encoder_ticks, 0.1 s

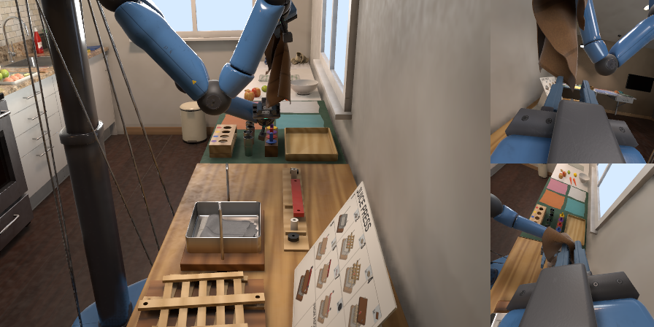R joints 6 32 122 68 -115 -58, 524 -76 551, 22 82 -53, 90 3 43, 12. L joints -9 20 50 114 -99 -109, 488 -51 310, -14 -89 43, -99 15 0, 35. Torso joints 842. Base. Camera 232 -1426 709, 12 91 -40, 99 -14 -3
2119,2416,3434,2817,743,1383,12,1948,2277,2613,3348,925,813,35,842,0,0,2048

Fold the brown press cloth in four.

2119,2416,3434,2817,743,1383,6,1946,2278,2609,3351,922,808,35,842,0,0,2048
